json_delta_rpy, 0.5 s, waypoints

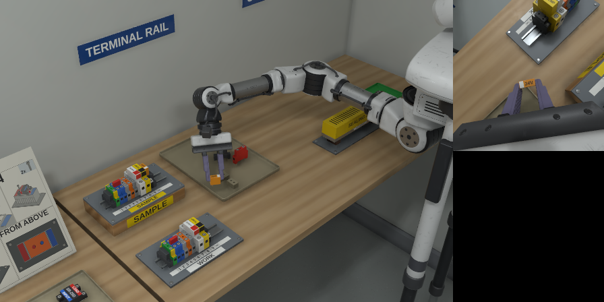R 668 371 946, -38 32 -87, 65 76 -1, 28. Base. Camera -218 1382 1975, 52 -63 -57, -77 -64 0

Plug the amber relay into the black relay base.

{"arm": {"position": {"x": -49.6, "y": 81.6, "z": 8.7}, "rotation": {"roll": 0.2, "pitch": 0.0, "yaw": -37.8}, "grip": 0.00}, "base": {"forward": 0.0, "left": 0.1, "turn_left": 0.0}}
